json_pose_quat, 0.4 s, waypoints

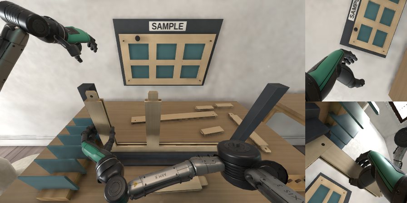R 444 194 950, 99 4 9, -4 100 -6, 48, tips 15 15 124, 20 77 126, 4 77 125, -13 77 122, -27 72 109. L 673 296 1194, 62 31 -72, -75 51 -42, 66, tips 15 -6 124, 21 -88 126, 4 -87 126, -12 -88 122, -28 -89 109. Base. Head 0 24. Camera 169 0 1273, 83 0 -56, 0 -100 0
{"right": {"position": [0.444, 0.194, 0.950], "rotation": [0.739, -0.034, 0.673, -0.006], "gripper": 0.048, "thumb": [0.015, 0.015, 0.124], "index": [0.020, 0.077, 0.126], "middle": [0.004, 0.077, 0.125], "ring": [-0.013, 0.077, 0.122], "little": [-0.027, 0.072, 0.109]}, "left": {"position": [0.673, 0.296, 1.194], "rotation": [0.372, -0.494, 0.785, -0.036], "gripper": 0.066, "thumb": [0.015, -0.006, 0.124], "index": [0.021, -0.088, 0.126], "middle": [0.004, -0.087, 0.126], "ring": [-0.012, -0.088, 0.122], "little": [-0.028, -0.089, 0.109]}, "base": [0.000, 0.000, 0.000], "head": [-0.002, 0.418]}

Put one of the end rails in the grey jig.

{"right": {"rotation": [0.738, -0.034, 0.673, -0.007], "gripper": 0.054, "thumb": [0.015, 0.011, 0.124], "index": [0.020, 0.080, 0.126], "middle": [0.004, 0.081, 0.125], "ring": [-0.013, 0.080, 0.122], "little": [-0.027, 0.076, 0.109]}, "left": {"middle": [0.004, -0.088, 0.126], "ring": [-0.013, -0.089, 0.122], "little": [-0.027, -0.089, 0.109]}}
